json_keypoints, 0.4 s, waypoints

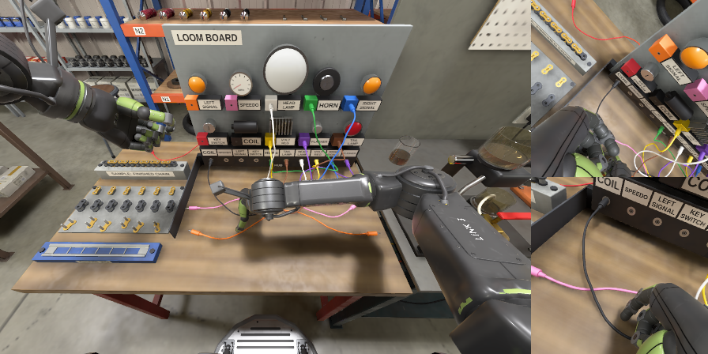R 410 79 30, -17 34 -92, 98 3 -18, 45, tips 15 6 121, 15 88 122, 6 44 74, -10 40 66, -22 39 60. L 439 179 321, 20 -88 -42, -53 -46 71, 11, tips 17 -28 106, 18 -65 108, 7 -43 74, -10 -41 66, -21 -39 60. Base. Head 0 47. Camera 102 2 540, 68 0 -73, 0 -100 0
{"right": {"points": [430.9, 38.6, 141.1, 377.8, 78.4, 35.9, 442.0, 80.2, 24.5], "thumb": [14.6, 5.8, 121.0], "index": [15.1, 88.2, 121.9], "middle": [6.5, 43.7, 74.1], "ring": [-10.0, 40.1, 66.2], "little": [-21.6, 38.6, 59.9]}, "left": {"points": [414.3, 285.3, 371.6, 430.3, 172.2, 331.8, 446.8, 186.6, 309.7], "thumb": [16.9, -28.3, 106.4], "index": [17.6, -65.4, 107.6], "middle": [6.6, -43.4, 73.7], "ring": [-9.8, -40.5, 66.2], "little": [-21.3, -39.0, 59.6]}, "base": [0.0, 0.0, 0.000], "head": [0.000, 0.822]}

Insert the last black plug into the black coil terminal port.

{"right": {"points": [430.9, 38.5, 131.7, 377.9, 78.4, 26.6, 441.7, 80.2, 15.1], "thumb": [14.5, 5.7, 120.9], "index": [15.1, 88.0, 121.9], "middle": [6.4, 43.5, 74.6], "ring": [-10.0, 40.2, 66.3], "little": [-21.4, 38.6, 60.0]}, "left": {"points": [414.3, 285.4, 371.6, 430.2, 172.2, 331.9, 446.8, 186.6, 309.6], "thumb": [16.8, -28.1, 106.4], "index": [17.3, -65.9, 107.7], "middle": [6.6, -43.4, 73.9], "ring": [-9.9, -40.6, 65.9], "little": [-21.0, -39.0, 59.6]}, "base": [0.1, 0.0, 0.000], "head": [0.002, 0.821]}
